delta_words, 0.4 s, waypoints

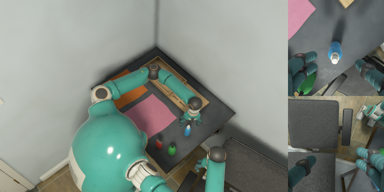R 288 1323 422, 0 100 -1, -86 0 51, 69, tips 0 -44 145, 12 43 146, -12 43 146. L 244 1423 740, 0 100 1, 100 0 -8, 66, tips 0 43 146, 12 -41 147, -12 -41 147. Base. Camera 1550, -1 83 55, 100 2 0

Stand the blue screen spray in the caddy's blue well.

R right 0 open 1t500499500i500501500m500501500 L left 1 down 48 near 1 tipaway 0 close 13t500493500i500507500m500507500 B500500500
